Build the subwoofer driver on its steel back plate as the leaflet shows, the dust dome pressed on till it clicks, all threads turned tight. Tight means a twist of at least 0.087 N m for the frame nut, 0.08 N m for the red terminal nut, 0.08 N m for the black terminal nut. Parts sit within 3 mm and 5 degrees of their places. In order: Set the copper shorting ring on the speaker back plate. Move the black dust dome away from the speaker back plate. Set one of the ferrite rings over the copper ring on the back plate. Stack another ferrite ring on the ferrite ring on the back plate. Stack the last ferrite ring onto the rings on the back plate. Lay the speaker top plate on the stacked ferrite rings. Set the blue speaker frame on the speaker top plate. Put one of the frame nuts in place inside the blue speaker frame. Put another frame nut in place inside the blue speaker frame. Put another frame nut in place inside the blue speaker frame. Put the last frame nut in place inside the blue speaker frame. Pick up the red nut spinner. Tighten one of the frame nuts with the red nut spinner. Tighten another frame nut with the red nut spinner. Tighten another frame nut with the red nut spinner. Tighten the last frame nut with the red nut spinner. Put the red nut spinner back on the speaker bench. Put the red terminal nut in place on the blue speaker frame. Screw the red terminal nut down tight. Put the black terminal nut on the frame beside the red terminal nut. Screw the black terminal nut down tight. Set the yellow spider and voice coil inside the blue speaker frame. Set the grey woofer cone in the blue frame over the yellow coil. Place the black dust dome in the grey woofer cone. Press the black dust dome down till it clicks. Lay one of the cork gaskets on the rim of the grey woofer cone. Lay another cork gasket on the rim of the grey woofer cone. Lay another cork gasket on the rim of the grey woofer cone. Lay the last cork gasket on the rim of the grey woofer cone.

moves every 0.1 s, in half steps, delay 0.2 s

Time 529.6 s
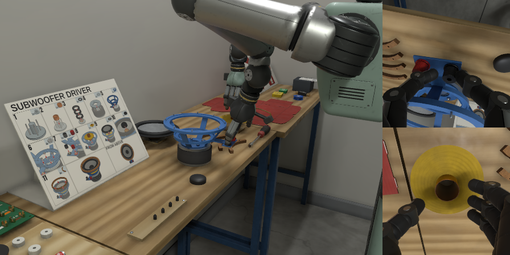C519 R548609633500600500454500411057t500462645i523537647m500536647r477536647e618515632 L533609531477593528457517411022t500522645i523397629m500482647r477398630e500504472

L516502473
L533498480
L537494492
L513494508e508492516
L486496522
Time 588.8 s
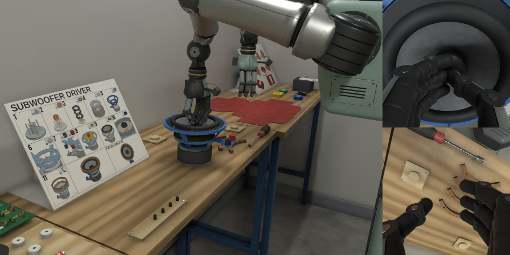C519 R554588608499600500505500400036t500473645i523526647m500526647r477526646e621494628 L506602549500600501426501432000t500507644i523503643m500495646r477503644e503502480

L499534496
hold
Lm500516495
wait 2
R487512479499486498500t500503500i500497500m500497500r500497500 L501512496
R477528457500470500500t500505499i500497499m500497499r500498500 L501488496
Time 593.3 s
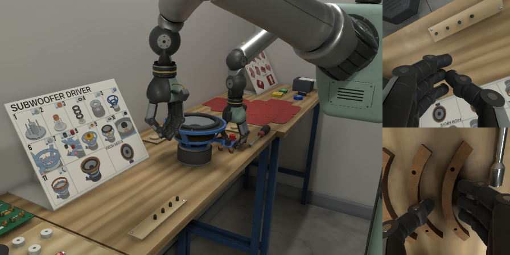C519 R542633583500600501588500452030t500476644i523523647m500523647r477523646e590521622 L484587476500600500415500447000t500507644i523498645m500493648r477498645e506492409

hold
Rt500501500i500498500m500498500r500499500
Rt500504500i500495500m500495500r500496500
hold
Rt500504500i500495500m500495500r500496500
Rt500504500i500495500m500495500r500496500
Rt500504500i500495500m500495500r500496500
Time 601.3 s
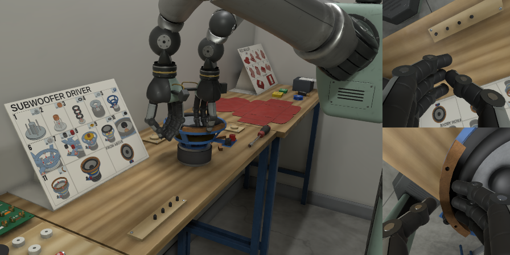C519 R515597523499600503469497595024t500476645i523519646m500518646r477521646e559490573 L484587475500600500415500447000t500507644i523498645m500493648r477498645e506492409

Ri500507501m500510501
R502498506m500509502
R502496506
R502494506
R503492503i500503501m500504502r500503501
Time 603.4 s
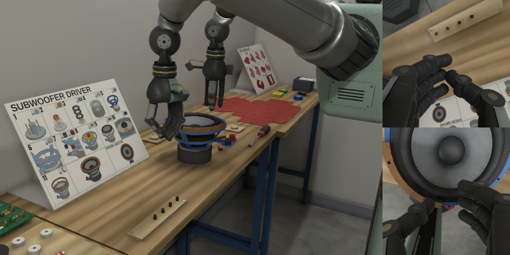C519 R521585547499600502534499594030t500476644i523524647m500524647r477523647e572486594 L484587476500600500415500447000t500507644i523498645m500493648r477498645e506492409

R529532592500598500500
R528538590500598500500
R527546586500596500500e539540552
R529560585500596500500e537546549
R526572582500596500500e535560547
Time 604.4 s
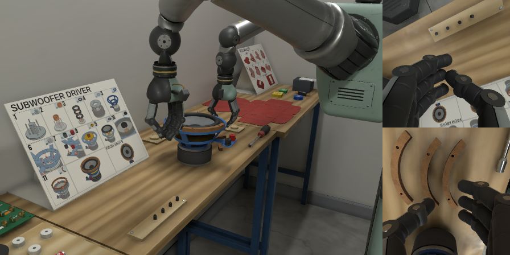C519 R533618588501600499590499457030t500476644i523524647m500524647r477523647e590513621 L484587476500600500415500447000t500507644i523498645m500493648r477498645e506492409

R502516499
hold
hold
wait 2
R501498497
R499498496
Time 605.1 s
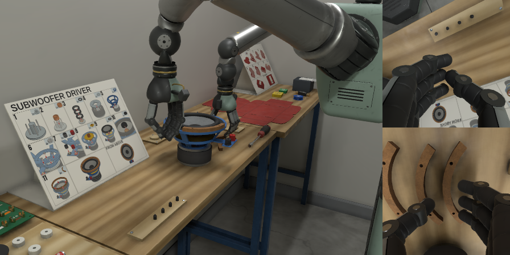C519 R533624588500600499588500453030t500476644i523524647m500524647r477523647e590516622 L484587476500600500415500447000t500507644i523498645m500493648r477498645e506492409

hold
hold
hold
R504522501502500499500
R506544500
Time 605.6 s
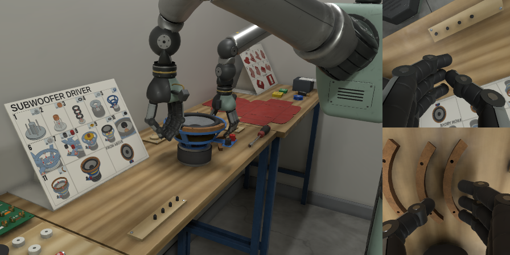C519 R532624588500600499588500453030t500476644i523524647m500524647r477523647e589516621 L484587475500600500415500447000t500507644i523498645m500493648r477498645e506492409

R506544500502502499500
R504530501
R503516501
R502506499
hold
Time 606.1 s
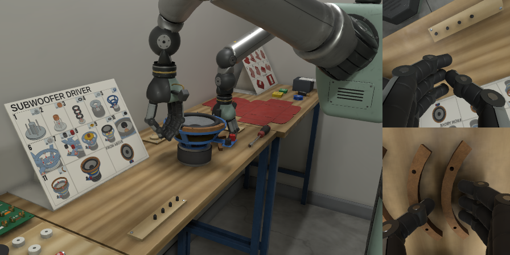C519 R533633588501600501588500452030t500476644i523524647m500524647r477523647e587522620 L484587476501600500415500447000t500507644i523498645m500493648r477498645e506492409

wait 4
R504500499
hold
Rm500499500
hold
Rr500501500
Rt500501501i500498500m500498500r500498500
Rt500504501i500495500m500494500r500495500
Rt500504500i500495500
Rt500505500i500495500m500494500r500495500
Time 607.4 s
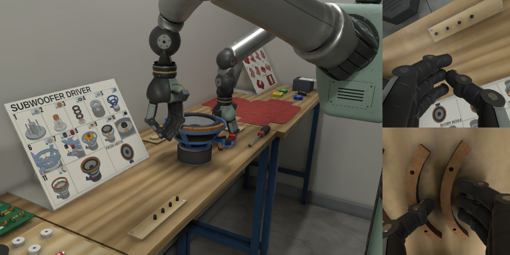C519 R533633588500600500588500452028t500476645i523522647m500521647r477521647e587522620 L484587475500600500415500447000t500507644i523498645m500493648r477498645e506492409

Rt500506500i500494500m500494500r500495500
Ri500495500m500494500r500495500
Rt500505500i500494500m500494500r500495500
Rt500506500i500494500m500494500r500495500
Rt500501500i500497500m500494500r500498500
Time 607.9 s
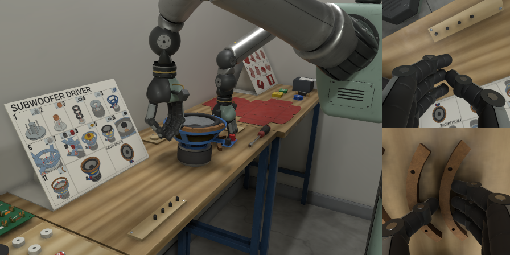C519 R533633588500600501588500452013t500482645i523515647m500513647r477514647e587522621 L484587475500600500415500447000t500507644i523498645m500493648r477498645e506492409

Ri500500499m500494499r500500499
Rt500504498i500497499m500498499r500497499
R503502501t500508497i500496498m500498498r500496498
Rt500510497i500495499r500495499
Rm500497499r500496499
hold
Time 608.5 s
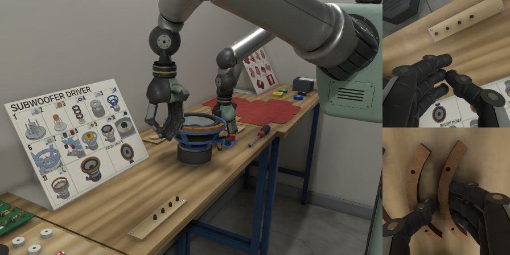C519 R533633588500600501588500452009t500483645i523512647m500510647r477513647e587522621 L484587475501600500415500447000t500507644i523498645m500493648r477498645e506492409

hold
R504476499500498500500
R502450499500496500500
R497424499500492500500e509450501
R496408495500486500500
R489396487500480500500
R484392478500476500500t500508497i500495498m500496498r500495498
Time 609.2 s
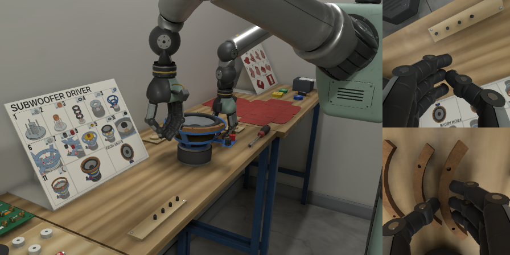C519 R532621588500600501590500457009t500483645i523513647m500510647r477513647e589512621 L484587476500600500415500447000t500507644i523498645m500493648r477498645e506492409

R473394469498472501500
R463398460497470499500e475422456
R453412448499468498500e458422438
R443422437500466500500e450442433
R438444428500468500500
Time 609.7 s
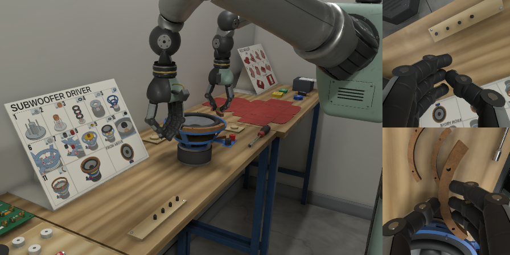C519 R525593580500600500598500481009t500483645i523512647m500510647r477513647e585494612 L484587476500600500415500447000t500507644i523498645m500493648r477498645e506492409

R432458424500468500500
R430476422500466500500
R424490418499466503500
R426506419499470503500
R428518419501472502500
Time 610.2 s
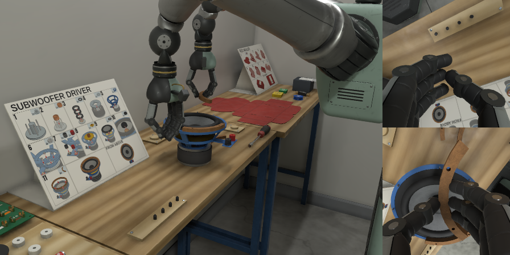C519 R506581559501600501599499513009t500483645i523512647m500510647r477513647e568489591 L484587475500600500415500447000t500507644i523498645m500493648r477498645e506492409

R435532425501476502500
R442542435499480503500
R463544458499488503500
R483540480501494502500
R496524495
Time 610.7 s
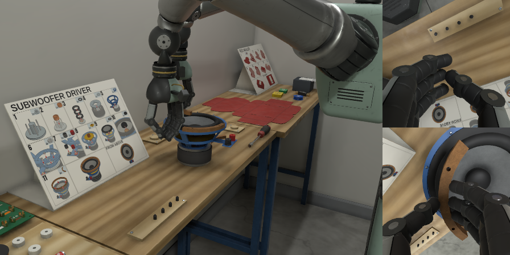C519 R487589539500600500593500536009t500483645i523512647m500510647r477513647e554497568 L484587475501600500415500447000t500507644i523498645m500493648r477498645e506492409

R503508501
hold
hold
hold
hold
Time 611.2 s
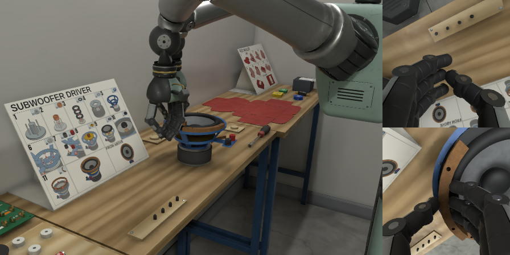C519 R486594537499600500593500537009t500483645i523512647m500510647r477513647e553499566 L484587475500600500415500447000t500507644i523498645m500493648r477498645e506492409

hold
R505496503
hold
hold
hold
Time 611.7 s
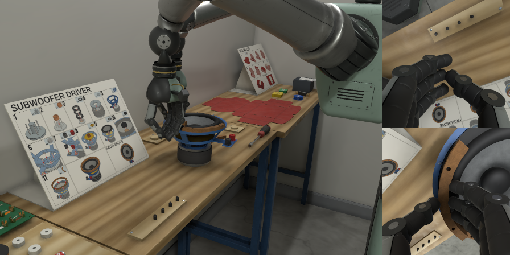C519 R486594537499600500593500537009t500483645i523512647m500510647r477513647e553499567 L484587475501600500415500447000t500507644i523498645m500493648r477498645e506492409

R492504501501500496500
R482508498502500493500
R488504496503500495500
R497500497
hold
hold
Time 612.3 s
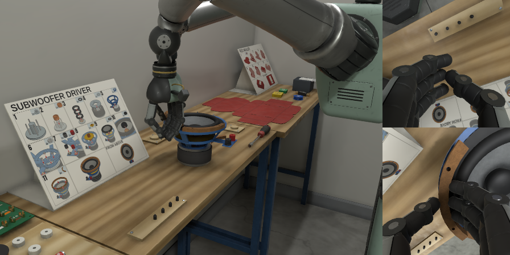C519 R483595537503600502593496537009t500483645i523512647m500510647r477513647e551502559 L484587475501600500415501447000t500507644i523498645m500493648r477498645e506492409

hold
hold
hold
hold
hold
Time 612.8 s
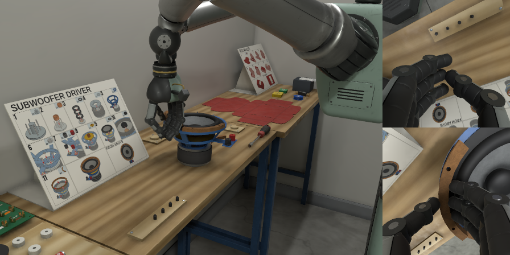C519 R483595537503600502593496537009t500483645i523512647m500510647r477513647e551502559 L484587475500600500415500447000t500508644i523498645m500493648r477498645e506492409

hold
hold
R504504501
R504508501
R505510503
R505508503
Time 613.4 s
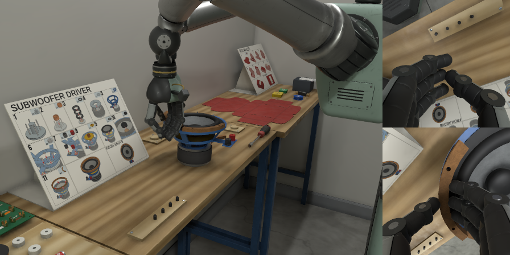C519 R483596537503600502593496537009t500483645i523512647m500510647r477513647e551503559 L484587475501600500415500447000t500508644i523498645m500493648r477498645e506492409

hold
R504500501
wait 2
Rt500504498i500498499m500498499r500498499
Rt500501500i500499500m500500501r500500501
R504496501t500499500i500501500m500501500r500501500
hold
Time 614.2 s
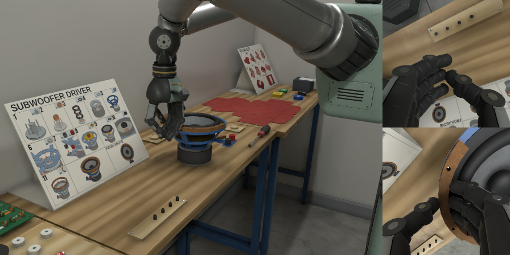C519 R483597537503600502593496537010t500482645i523513647m500510647r477513647e551503559 L484587475501600500415500447000t500507644i523498645m500493648r477498645e506492409

Rt500499500i500501500m500501500r500501500
Rt500499500i500502500m500502500r500502500
Rt500495500i500505500m500505500r500505500
Rt500492499i500509499m500511499r500509499
Rt500494499m500511499r500511499
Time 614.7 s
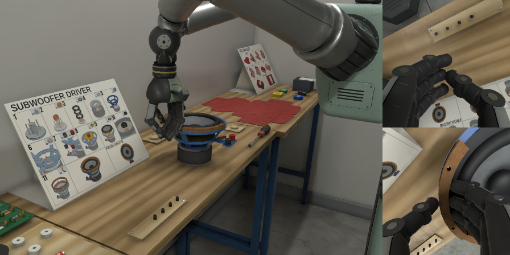C519 R483597537503600502593496537014t500480646i523515647m500512647r477515647e551503559 L484587475501600500415500447000t500507644i523498645m500493648r477498645e506492409

Rt500497500i500508500m500511500r500510500
Rm500509501r500508501
Rt500501500i500505500m500508501r500507501
Rm500508501
R508496504i500504500
R508494504i500503501m500507502r500505502
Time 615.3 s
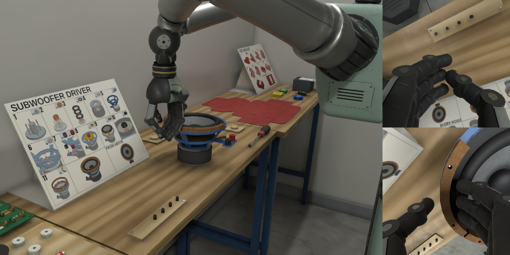C519 R482597537503600502593497537029t500475645i523523646m500521645r477523645e551503559 L484587475501600500415500447000t500507644i523498645m500493648r477498645e506492409

R505492503i500501501m500503502r500502502
R503490501i500498500m500497500r500497500
R502492499i500497500r500495500
Rm500496499
Rr500498500
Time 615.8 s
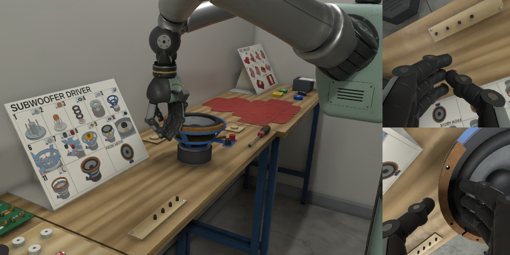C519 R483595537503600502593496537033t500475645i523525647m500526647r477526647e551502559 L484587475501600500415500447000t500507644i523498645m500493648r477498645e506492409

hold
hold
R507474502500502500500
R511452509500504500500
R527448531500510500500
R544460557500518500500
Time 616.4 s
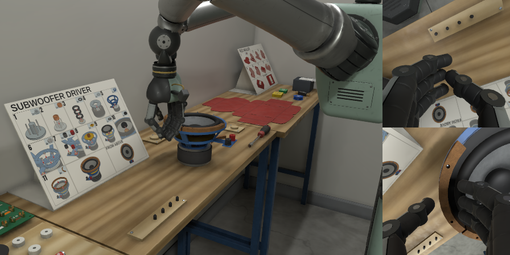C519 R483591537503600502593496536030t500475645i523523647m500523646r477523647e552499560 L484587475501600500415500447000t500507644i523498645m500493648r477498645e506492409

R559476581499524503500
R567494593499530503500e548472604
R570508595500534500500e551484595
R569518591500536500500e550502591
R567530585500538500500
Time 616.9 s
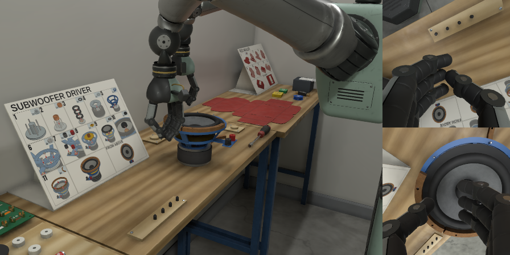C519 R496585556502600501599498516030t500475645i523523647m500523646r477523647e564491586 L484587476501600500415500447000t500508644i523498645m500493648r477498645e506492409

R565538586500540500500
R563550586501540502500
R558558579501536502500
R556570572500534500500
R548578560500532500500
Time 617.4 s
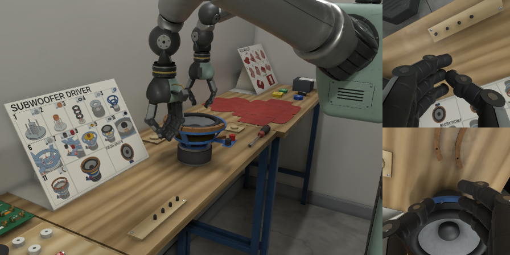C519 R513595580500600500598500479030t500475645i523523647m500523646r477523647e579498609 L484587475501600500415501447000t500508644i523498645m500493648r477498645e506492409

R537590547500528500500
R525592532501522502500
R511574515501512502500
R506552504500506500500
R502526499
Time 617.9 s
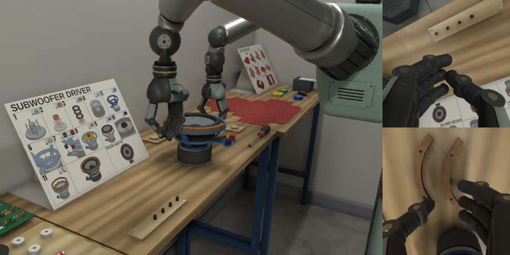C519 R523619593500600500589500454030t500475645i523523647m500523646r477523647e584512617 L484587476500600500415500447000t500508644i523498645m500493648r477498645e506492409

hold
hold
hold
hold
hold
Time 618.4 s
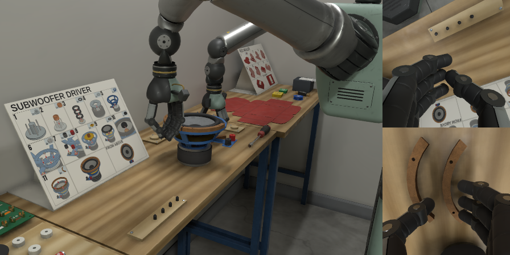C519 R523624593500600500588500453030t500475645i523523647m500523646r477523647e583515617 L484587476500600500415500447000t500508644i523498645m500493648r477498645e506492409

hold
hold
R500498500
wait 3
R506522500
R506544500
R504544501
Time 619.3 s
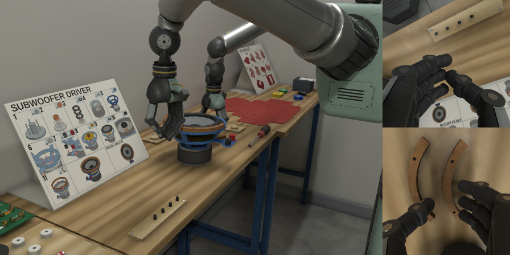C519 R522624593500600500588500453030t500475645i523523647m500523646r477523647e583516617 L484587475500600500415500447000t500508644i523498645m500493648r477498645e506492409

R503532501501502502500
R504518501
hold
hold
R502500499
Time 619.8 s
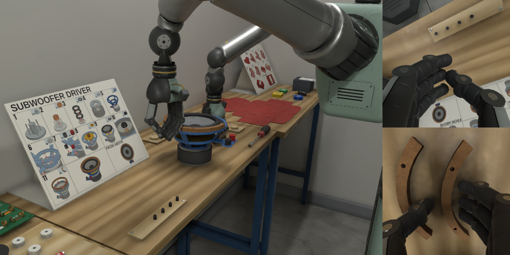C519 R523633593500600500588500452030t500476645i523523647m500523646r477523647e582521617 L484587475501600500415500447000t500508644i523498645m500493648r477498645e506492409

Rt500502500i500498500m500499500r500498500
Rt500506500i500495500m500495500r500495500
hold
Rt500506500i500495500m500495500r500495500
Rt500506500i500495500m500495500r500494500
Rt500506500i500495500m500495500
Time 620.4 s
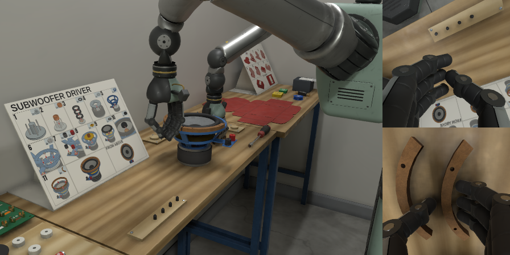C519 R523633593499600500588500452023t500479645i523519647m500520646r477519647e582521617 L484587475501600500415500447000t500508644i523498645m500493648r477498645e506492409

Rt500506500i500495500m500495500r500494500
Rt500506500i500495500m500495500r500494500
Rt500501499i500500499m500495500r500499499
Ri500500499m500495500r500500499
Rm500495500
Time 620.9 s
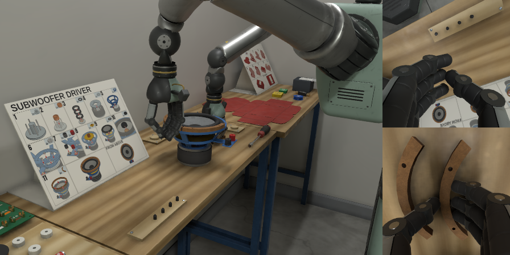C519 R523633593499600500588501452012t500483646i523515647m500513647r477514648e582520617 L484587475500600500415500447000t500508644i523498645m500493648r477498645e506492409

Rt500505499i500498500m500500499r500497500
Rt500508498i500496500m500499499r500495499
Rt500510497i500496499m500498499
Rt500509497m500497499
hold
Rt500508497r500495498
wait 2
R504474499500504500500
R503446497500514500500
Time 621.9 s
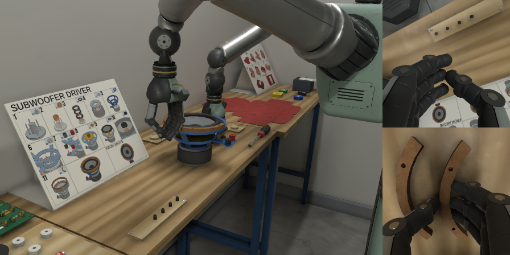C519 R523633593499600500588500452009t500484645i523515647m500511647r477514647e582521617 L484587475500600500415500447000t500508644i523498645m500493648r477498645e506492409

R502420493500540500500
R502408489500568500500e511462502
R504408480500586500500e508464499
R502414468500596500500e502460493
R502426461499598498500e492454484
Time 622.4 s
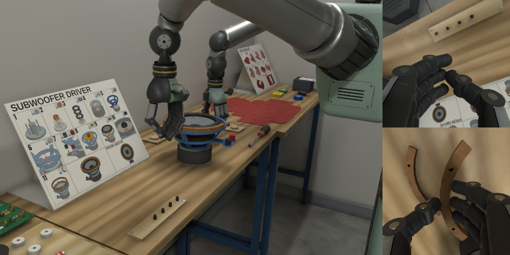C519 R523613591499600500557501418009t500484645i523515647m500511647r477514647e586511619 L484587476500600500415500447000t500508644i523498645m500493648r477498645e506492409

R502434455499598498500e488450477
R503442446500600500500e485452473
R505448439500600500500e483464474
R507458432500596500500e479480475
R505468429500594500500e474474467
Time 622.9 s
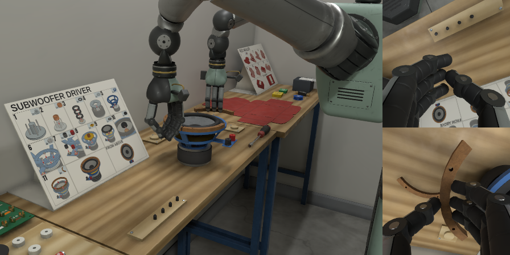C519 R524595577500600500467500406009t500484645i523515647m500511647r477514647e584499613 L484587475500600500415500447000t500508644i523498645m500493648r477498645e506492409

R504476418500590500500e469458453
R505490414500584500500e464476455
R505508435500560500500e467506471
R504522463498534501500i500495498
R503518484498516501500
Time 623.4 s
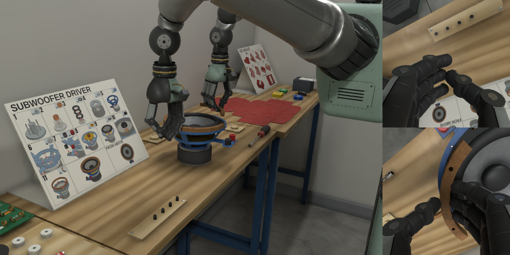C519 R525591556500600501411500455009t500484645i523515647m500511647r477514647e576493604 L484587475500600500415500447000t500508644i523498645m500493648r477498645e506492409

hold
R504500501
hold
hold
Rt500507498
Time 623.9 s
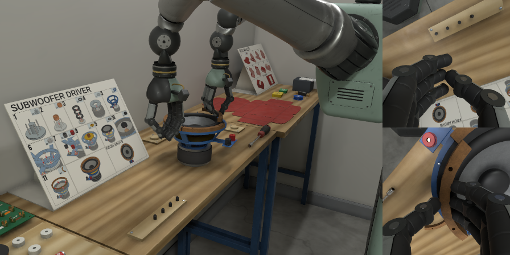C519 R525594554500600500408500462009t500484645i523514646m500511647r477514647e574495603 L484587475500600500415500447000t500508644i523498645m500493648r477498645e506492409

R507498502
R515498506499500503500
R519500506
R519504506499502503500
R514504504
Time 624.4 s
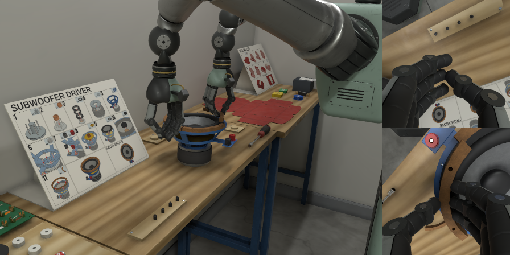C519 R527594555499600500408499462009t500484646i523514646m500511647r477514647e576495605 L484587475501600500415500447000t500508644i523498645m500493648r477498645e506492409

hold
R504500501
hold
hold
hold
